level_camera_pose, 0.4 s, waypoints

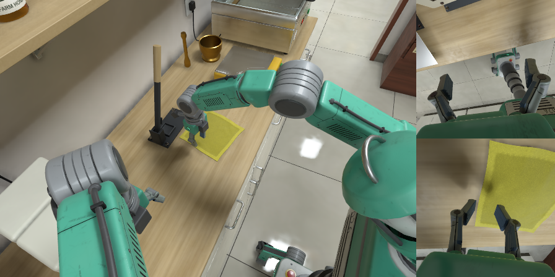R -72 769 569, 2 100 3, 62 -4 78, 38. L -155 480 144, 0 100 0, 48 0 88, 116. Base. Camera 828, -4 80 60, 100 4 0
R482692392502600503562496578038 L461620286500600500548500588116 B500500500

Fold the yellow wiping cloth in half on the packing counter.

R481704391502600503562496578038
